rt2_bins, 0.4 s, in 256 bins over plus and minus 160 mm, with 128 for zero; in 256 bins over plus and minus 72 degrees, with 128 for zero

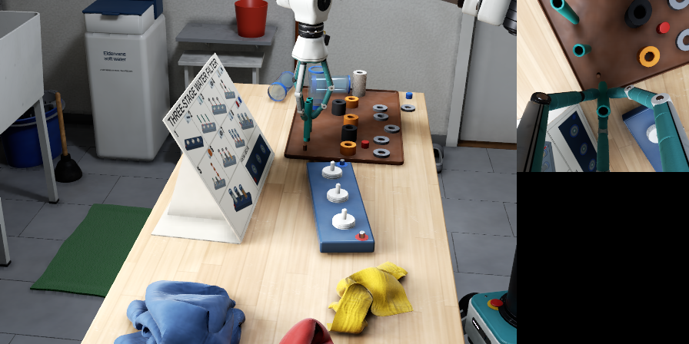R 598 -218 930, 0 0 -100, -34 94 0, 12, tips 0 -12 199, 11 6 199, -11 7 200. Base. Camera 1021 1438 1642, -16 -88 -46, -98 18 0

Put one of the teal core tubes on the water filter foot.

0 130 198 140 128 128 128 255 128 128 128 128 128 128 128 128 128 128 128 128
